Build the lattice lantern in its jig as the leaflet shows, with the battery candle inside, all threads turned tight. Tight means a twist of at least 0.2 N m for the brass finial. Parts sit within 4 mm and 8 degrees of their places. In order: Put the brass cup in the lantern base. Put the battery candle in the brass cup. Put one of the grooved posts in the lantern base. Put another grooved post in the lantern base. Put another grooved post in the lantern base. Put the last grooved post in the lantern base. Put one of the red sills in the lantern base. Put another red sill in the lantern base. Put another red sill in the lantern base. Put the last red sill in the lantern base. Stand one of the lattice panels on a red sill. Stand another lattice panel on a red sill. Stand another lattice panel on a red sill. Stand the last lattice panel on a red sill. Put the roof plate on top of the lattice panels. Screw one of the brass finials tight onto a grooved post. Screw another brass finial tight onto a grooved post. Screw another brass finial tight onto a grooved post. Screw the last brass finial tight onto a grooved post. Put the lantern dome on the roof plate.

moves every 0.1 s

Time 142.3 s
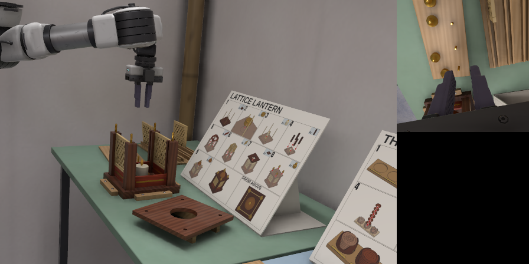C513 R461563602500600500588500548022e464502512

R506506552
R506507552
R506511549
R506520543
R504526532
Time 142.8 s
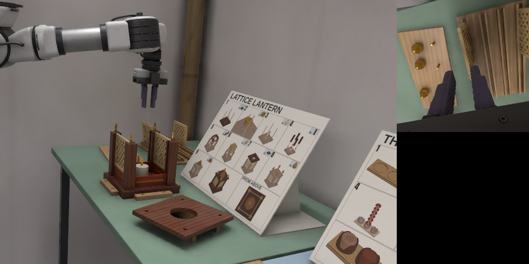C513 R464568629499600500588501548022e464506539

R503525518
R502519506
R501509501
hold
hold
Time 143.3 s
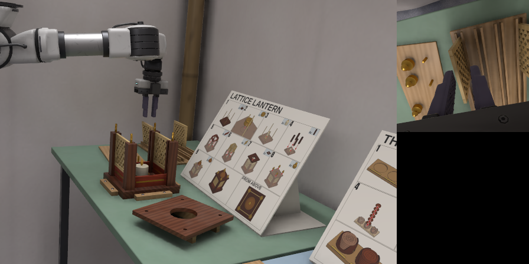C513 R464576634500600500588500548022e463511544

R500500499500500500518
hold
R500500500
hold
hold
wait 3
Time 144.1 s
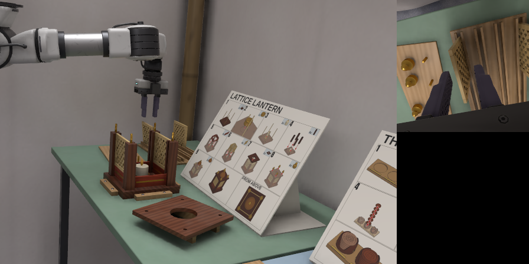C513 R464576634500600500588500548038e463511544

hold
hold
R500501500
R500510500
R500521500499500500500
R500525500
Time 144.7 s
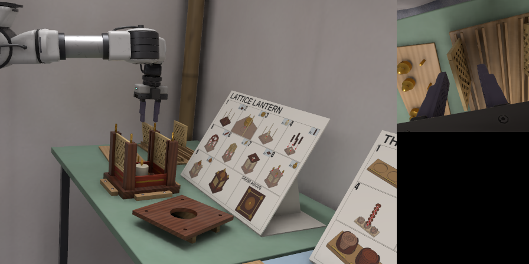C513 R464582634500600499588501548040e464513545

R500523500
R500515499
R500506500
R500501500
hold
R500500500500499500460
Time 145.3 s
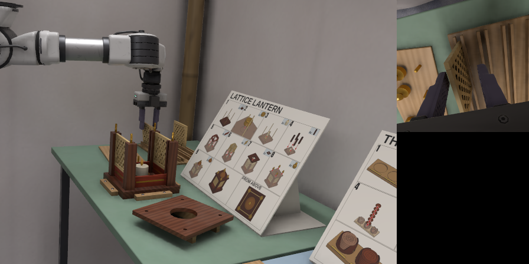C513 R464588634500600499588500548040e464516545

hold
hold
hold
hold
hold
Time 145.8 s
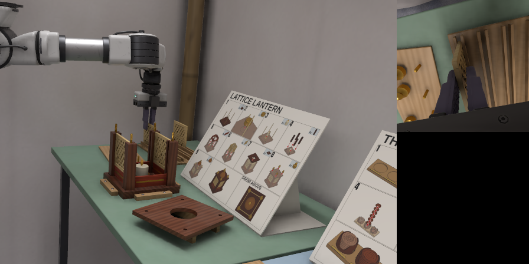C513 R464588634500600499587500549011e464516545

hold
hold
R500499500
R500491500
R500481499500501500500
R501474487500507499500
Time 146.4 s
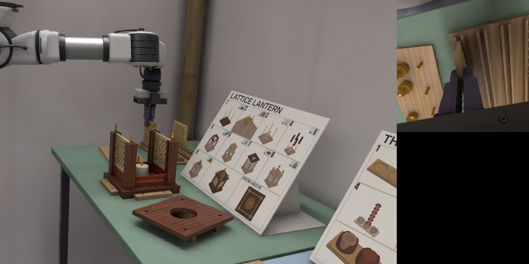C513 R464584633500600500587500548005e464514545

R501471472500515499500
R501471461500521500500
R501472456500524501500
R501473454500525501500e499485453
R500473453500526500500
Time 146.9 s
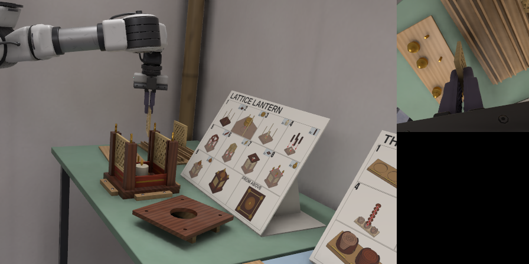C513 R465569613500600500599500512005e465504524

R501473453499526500500
R501473453499525500500
R501473453500525500500
R501473452500526501500
R501472452499526501500
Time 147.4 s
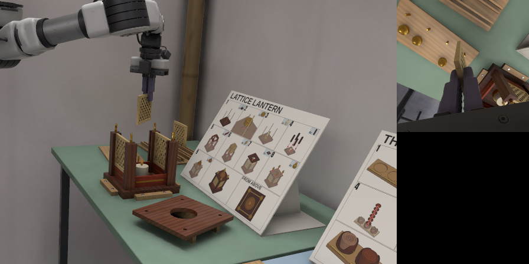C513 R466554587500600500594500465005e459494498

R501473453499525500500
R501473454500525500500e478497459
R501473453500525500500e478504459
R501479452500526501500
R501488451499527501500
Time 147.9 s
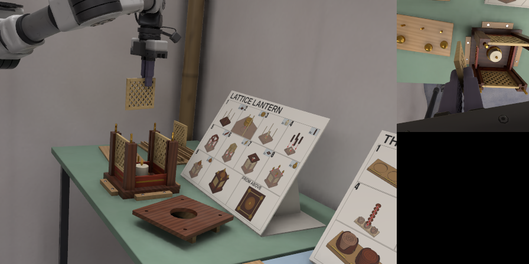C513 R467540562500600500566500425005e446490474

R501509463499520500500
R501531478499512500500
R500536491500505500500
R500528498
R500515500
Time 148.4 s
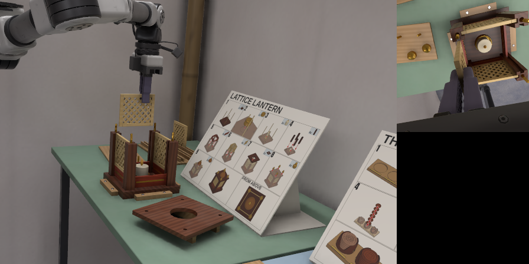C513 R467552550500600500549500413005e440494465

R500506500500500500500
R500501500
hold
hold
R500501501
R501502501500501501500
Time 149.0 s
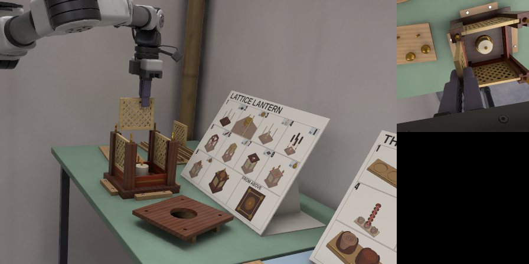C513 R467554550500600500549500413005e440494465

R501504501
R500505501
R500508501
R500511500
R500517500
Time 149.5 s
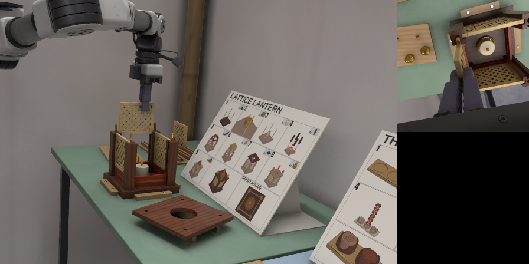C513 R468557551499600500548500412005e441496465

R500522500
R500527500
R499531500
R499530500
R500525501
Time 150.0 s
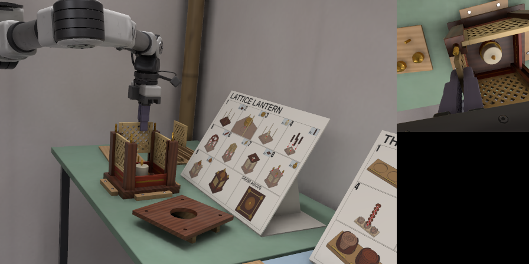C513 R467572551499600500548500412005e443502465

R500518500
R500512500
R500506500
hold
hold
R500500500
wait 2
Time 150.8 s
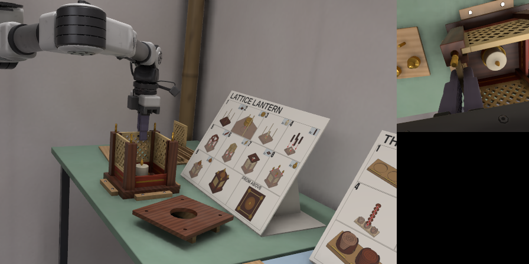C513 R468578551500600500548500412005e444505465

hold
R500500500500500500517
hold
hold
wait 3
R500498500
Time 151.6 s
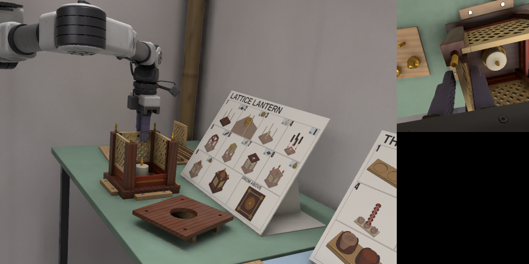C513 R468578551500600500548500412022e444505465

R500488500
R501477501
R502466505500502501500
R504461512500506501500
R509468526500514500500
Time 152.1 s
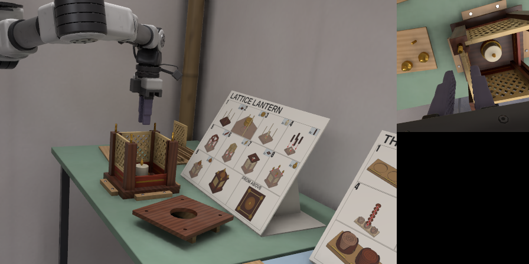C513 R468564553499600500544500410022e444498467

R514479540499521500500
R516492548499524500500
R517502551500525500500
R517505551500526499500
R517506551500526499500
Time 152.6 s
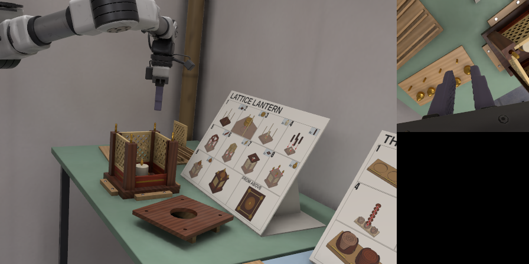C513 R476559578499600500502500400022e456492492

R517507551500526499500
R517507551500526499500
R517506551500527499500
R517506551500527499500
R518506551500526499500
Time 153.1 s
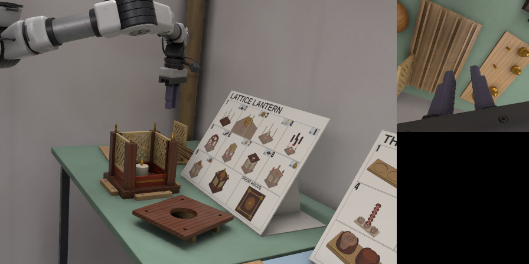C513 R485562607499600500453499412022e462494521

R518507551500526499500
R518508550500526499500
R517510549500525499500
R515518544500522499500
R513526535500518499500
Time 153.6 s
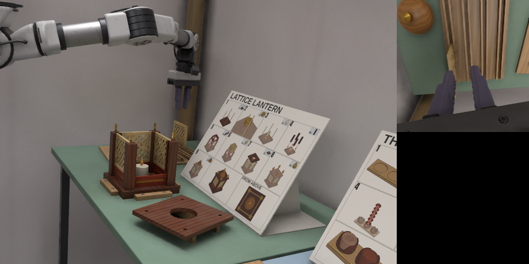C513 R493567634499600500418499442022e460502551

R508528521500512499500
R504523509
R502513501
R501504499
hold
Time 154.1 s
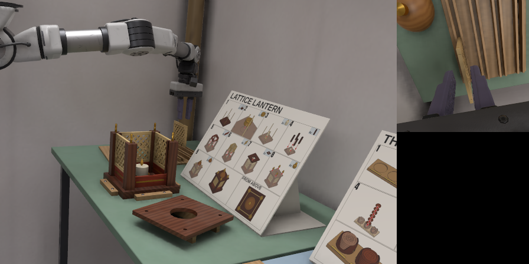C513 R495576640500600500413500451022e458508559

hold
R501511500501501500500
R501523501
R500527500
R500522500
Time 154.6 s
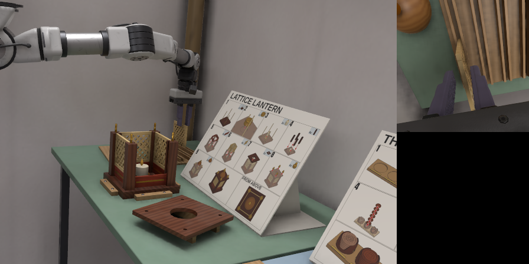C513 R496584640500600500412500452022e459512559

R500512500
R500504500
hold
hold
R500500500500500500478
hold
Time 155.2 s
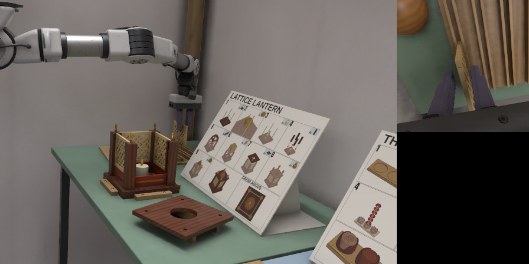C513 R496587640500600500412500452022e459514559

hold
hold
hold
hold
R500494500
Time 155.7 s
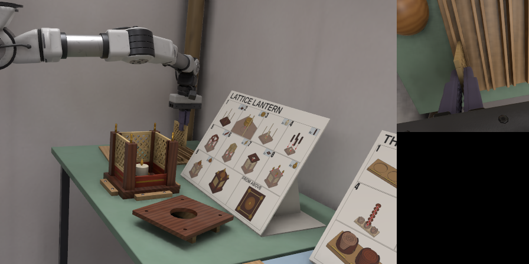C513 R496587640500600500412500452005e459514559

R500484500
R499474494500497500500
R498470482500493500500
R496470470500488500500
R494474459500484501500
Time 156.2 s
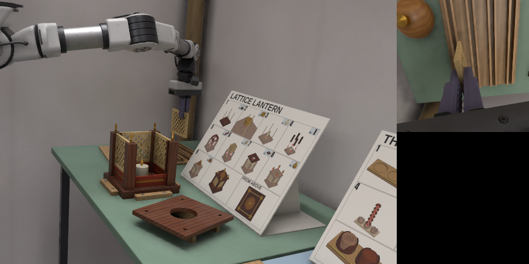C513 R494573630501600501420501441005e461505550

R493478453500482501500
R493480452500481501500
R493481452500481501500e501488450
R493481451500481501500
R493481451500480501500
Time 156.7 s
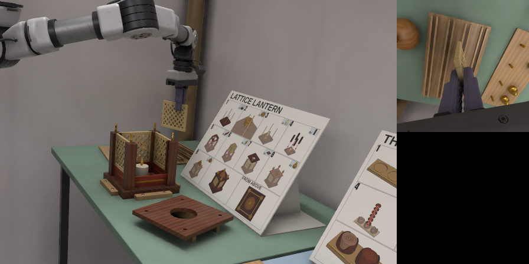C513 R491562604500600501445501416005e463496522

R493480451500480501500
R493481451499481500500
R494481451499481500500
R494481452500480501500e485496456
R493482452500481501500e486510454
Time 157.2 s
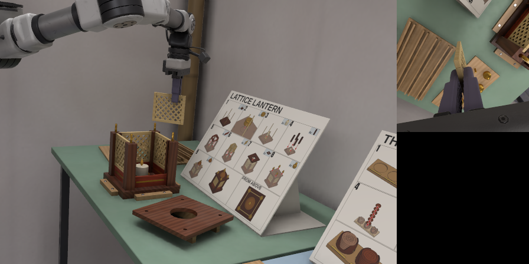C513 R488552577500600500479500402005e457490496

R493482451500481501500e484511455
R494481451500481500500e480504459
R493481451500481500500
R493482451500481500500
R494481452500481501500
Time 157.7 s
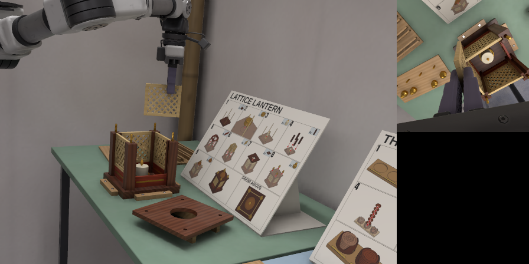C513 R485542550500600501515501401005e445493472

R494481452499481501500e472498469
R493487452499481500500e470499470
R493497452500481500500e469506469
R494513460500484500500e476516474
R497531476500490500500
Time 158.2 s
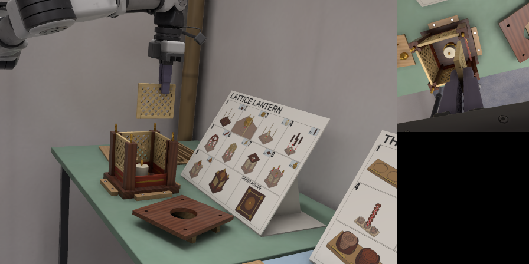C513 R482542526500600500546500411005e431496455

R499537490500495501500
R500530497
R499518500
R499508500
hold
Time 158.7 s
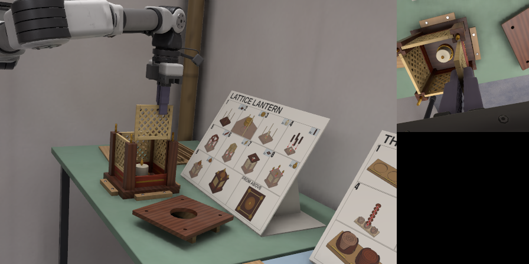C513 R481553525500600500548500413005e430503452

hold
hold
R500501501500500499500
R500502501
R500504500
R501506500
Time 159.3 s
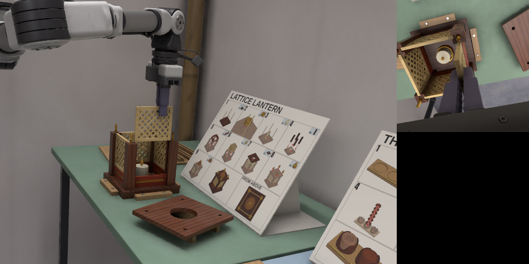C513 R481555525500600500548500412005e429503452

R500509500
R500512500
R500518500
R500523500
R500528500
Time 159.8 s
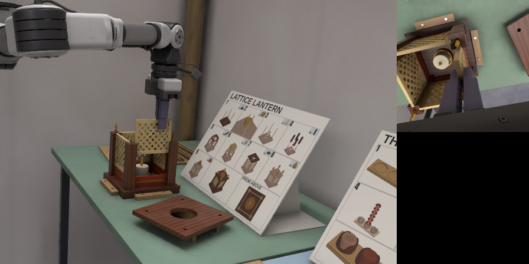C513 R482564525500600500548500412005e430507452

R500531500
R500529501
R500524501
R500517500
R500511500
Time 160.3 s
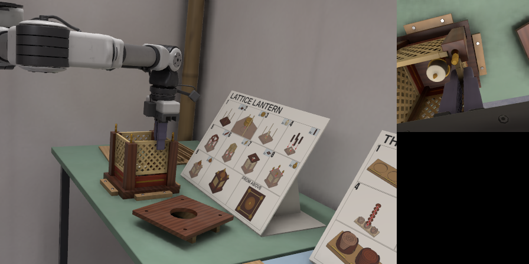C513 R482577525500600500548500412005e431514451

hold
R500501500
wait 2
R500501500500500500540
R500501500500500500540
R500501500500500500540
R500501500500500500540
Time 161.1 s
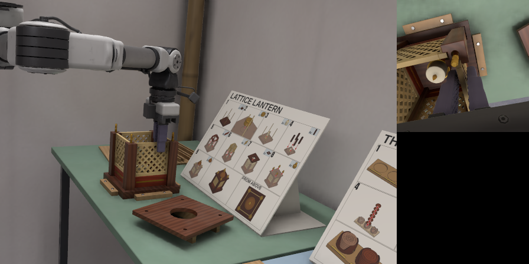C513 R482578525501600500548500412020e431514451

R500500500500500500540
R500499500500500500540
hold
hold
hold
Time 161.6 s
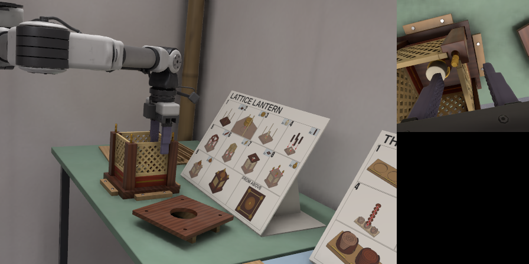C513 R482578525501600500548500412054e431514451

hold
hold
hold
R500494500
R500483500
R503476493500499500500
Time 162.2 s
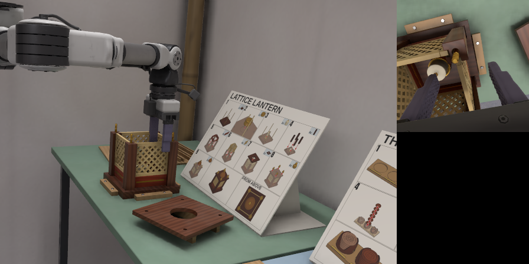C513 R482574525501600500548500412067e431513451

R508476483500497500500
R514485472500495500500
R519499462500494500500
R520509458500493501500
R521513457500493501500
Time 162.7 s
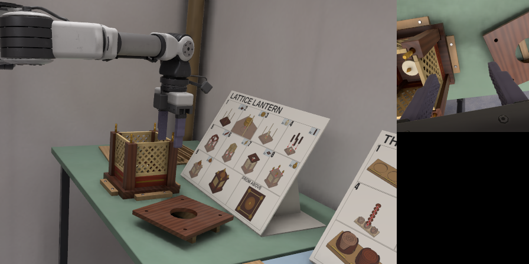C513 R490569509500600500556500417067e425511447

R521515457500493500500e492513494
R521515457500493499500e493512495
R521514457499493499500e496511497
R521514457499493500500e499508499
R520516458500493500500e501509500
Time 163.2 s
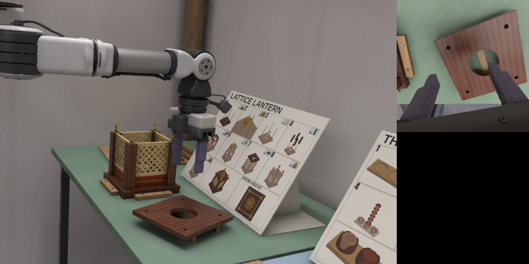C513 R502577486500600500567500426067e422517445

R521517459500493500500
R519521463500493500500
R515528469499494499500
R510529479499496499500
R505524490
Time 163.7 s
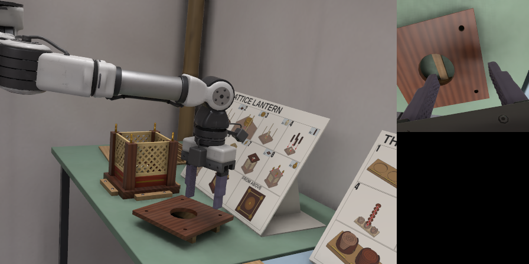C513 R511590468500600500575500434067e424524447

R502515497
R500507500
hold
R500500500
hold
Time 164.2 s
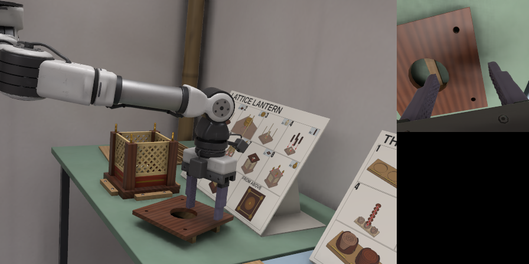C513 R511594467500600500575500434067e424526447

R500505499
R499513498
R499519498501500500500
R499519499
R499514500
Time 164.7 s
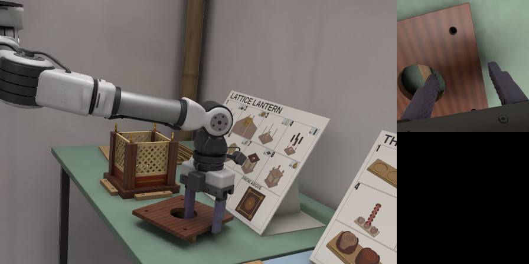C513 R511601466500600500575500434067e424529447

R500507500
hold
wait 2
R500499500500500500460
R500499500500500500460
R500500500500500500460
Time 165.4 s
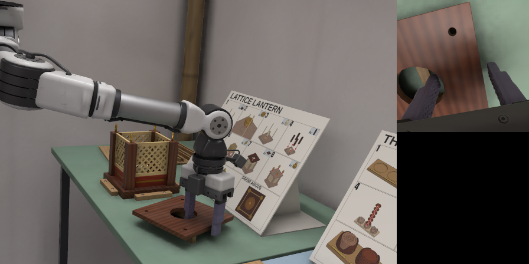C513 R511602466500600500575500434058e424530447

R500500500500500500460
R500500500500500500490
R500500500500500500490
R500495500500500500490
R500484500
R500470500
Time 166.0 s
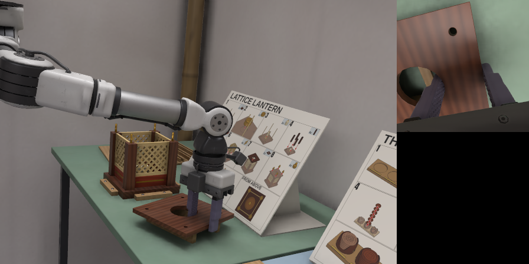C513 R511599466500600500575500434050e424529447

R500457500
R499450501500501501500
R498449505
R494452514500502500500
R488459525500504500500e494481498
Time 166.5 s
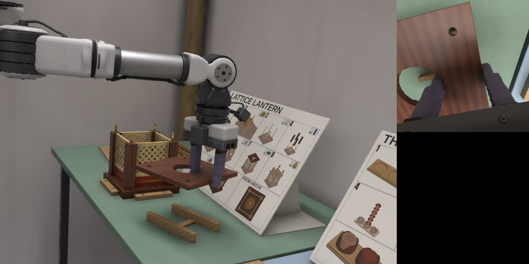C513 R510574469500600500574500432050e423515446

R483468535500505500500e496486499
R481478542501506501500
R479485546501506501500
R478487547500506500500
R478487547500507500500
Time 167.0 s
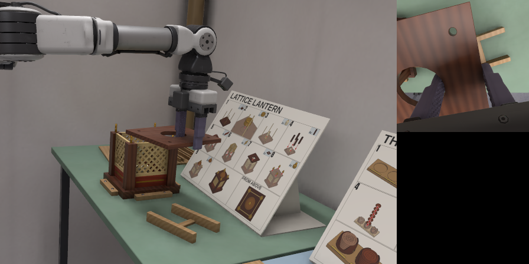C513 R499562491501600500566499425050e421509446

R479488546501507501500
R479488546501506501500
R479487547501506500500
R479488547501507500500
R478489547500507500500
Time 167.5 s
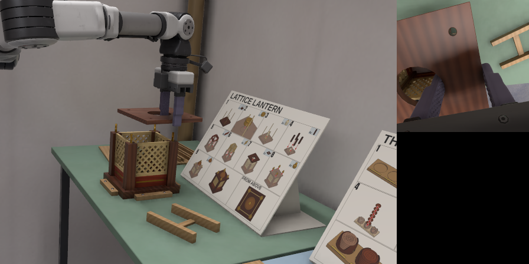C513 R487556517501600500556500417050e426502450

R479497544500506501500
R482510539501505500500
R487520528501504500500e514509508
R493522514
R498516505
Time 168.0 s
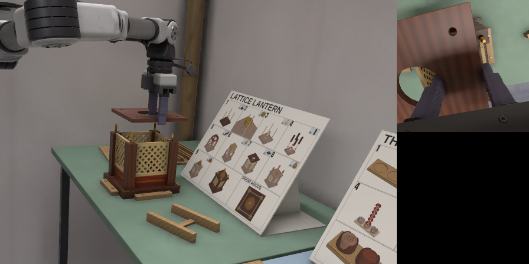C513 R478562534501600500548499412050e434503456

R500507501
R500501500
hold
hold
R499500493
R498501486501500501500
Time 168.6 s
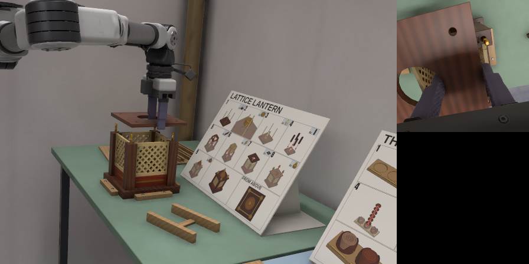C513 R478564533501600500549499413050e433504455

R497502480
R497502479
R497502482500500501500
R498502487
R499502494
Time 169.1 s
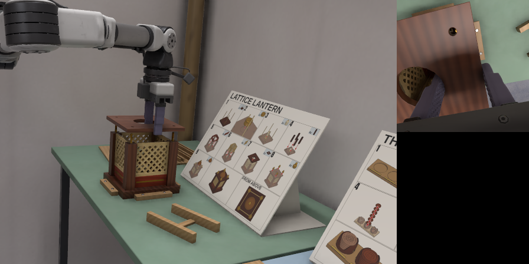C513 R477565523499600501549501413050e426505449

R499503498
R500504500
R500505500
R500509501
R500513501
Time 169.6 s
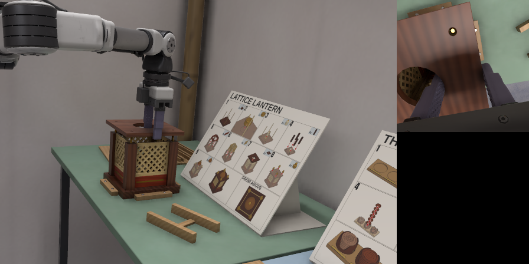C513 R477569523499600500548501413050e426507449

R500513501
R500511500
R500506500
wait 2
R500500500
hold
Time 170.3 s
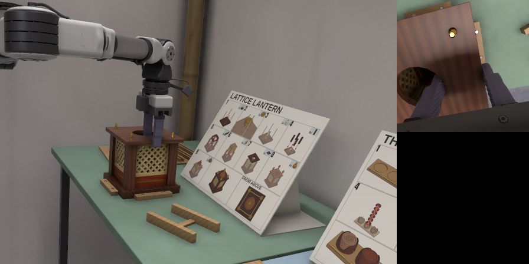C513 R477573523500600500548500413050e427509449

hold
hold
R500500500500500500518
hold
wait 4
R500496500
